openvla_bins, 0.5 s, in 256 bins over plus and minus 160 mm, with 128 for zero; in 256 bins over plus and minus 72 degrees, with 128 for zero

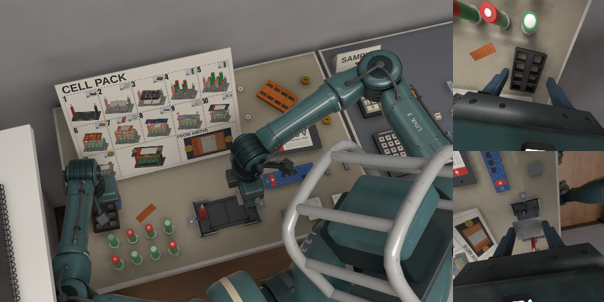R 44 94 1298, -1 44 90, 27 87 -42, 55. L -312 140 1369, -3 45 89, -98 17 -11, 78. Base. Camera 2144, 2 -44 -90

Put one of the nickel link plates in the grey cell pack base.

114 160 195 128 128 128 105 128 128 128 128 128 128 181 128 128 128
